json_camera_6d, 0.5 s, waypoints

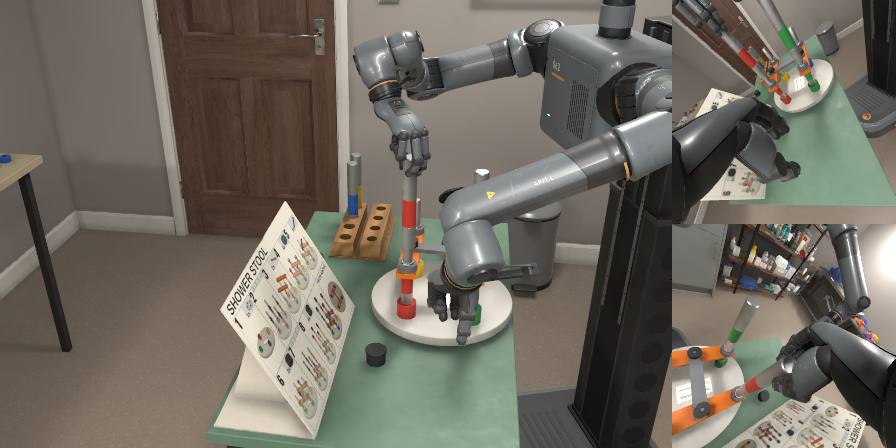R 144 -114 1375, 3 89 45, 49 38 -79, 19, tips 16 29 123, 25 66 125, 6 63 124, -14 42 57. L 199 166 1156, 3 89 46, 16 45 -88, 49, tips 17 -14 124, 26 -79 125, 6 -80 124, -13 -41 67. Base. Camera 916, -3 -89 -46
{"right": {"position": [0.144, -0.114, 1.375], "rotation": [0.873, -0.239, 0.426, 0.487, 0.379, -0.787], "gripper": 0.019, "thumb": [0.016, 0.029, 0.123], "index": [0.025, 0.066, 0.125], "middle": [0.006, 0.063, 0.124], "ring": [-0.014, 0.042, 0.057]}, "left": {"position": [0.199, 0.166, 1.156], "rotation": [0.987, -0.095, 0.127, 0.157, 0.448, -0.880], "gripper": 0.049, "thumb": [0.017, -0.014, 0.124], "index": [0.026, -0.079, 0.125], "middle": [0.006, -0.080, 0.124], "ring": [-0.013, -0.041, 0.067]}, "base": [0.000, 0.000, 0.000]}

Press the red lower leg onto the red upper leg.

{"right": {"position": [0.144, -0.102, 1.381], "rotation": [0.872, -0.253, 0.418, 0.487, 0.376, -0.789], "gripper": 0.005, "thumb": [0.021, 0.058, 0.111], "index": [0.023, 0.047, 0.118], "middle": [0.006, 0.051, 0.119], "ring": [-0.013, 0.042, 0.057]}, "left": {"position": [0.199, 0.165, 1.156], "rotation": [0.987, -0.095, 0.128, 0.157, 0.448, -0.880], "gripper": 0.049, "thumb": [0.017, -0.014, 0.123], "index": [0.026, -0.079, 0.125], "middle": [0.006, -0.080, 0.124], "ring": [-0.013, -0.040, 0.066]}, "base": [0.000, 0.000, 0.000]}
